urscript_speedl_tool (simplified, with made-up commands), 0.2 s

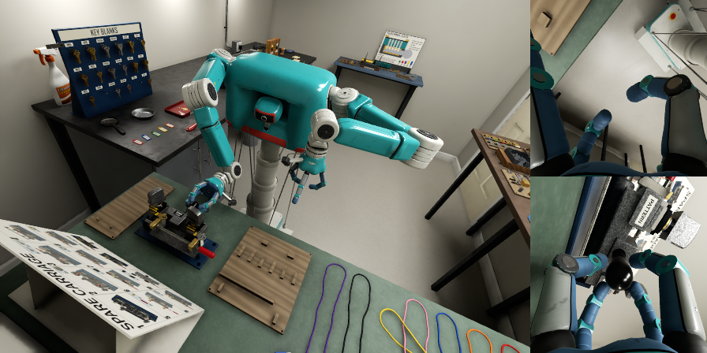R -146 592 529, -42 0 -91, -29 -95 14, 36, tips 0 -25 123, 24 0 123, 0 25 124, -24 0 123. L 193 491 564, 0 100 0, -90 0 44, 27, tips 0 20 111, 95 0 110, 0 -20 111, -96 0 109. Base. Camera 661, 9 64 76, 99 -14 0

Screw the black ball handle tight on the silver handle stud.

right: speedl(in_tool([0.000, 0.002, -0.002, 0.02, 0.00, 0.02]), a=5)
right: rq_move(202)
right: set_thumb([0.000, 0.010, 0.000])
right: set_index([-0.013, 0.000, 0.000])
right: set_middle([0.000, -0.015, -0.002])
right: set_ring([0.013, 0.000, 0.000])
left: speedl(in_tool([0.000, 0.000, 0.000, 0.00, 0.00, 0.00]), a=5)
left: rq_move(201)
left: set_thumb([0.000, 0.000, 0.000])
left: set_index([0.000, 0.000, 0.000])
left: set_middle([0.000, 0.000, 0.000])
left: set_ring([0.000, 0.000, 0.000])
set_base([0.000, 0.000, 0.00])
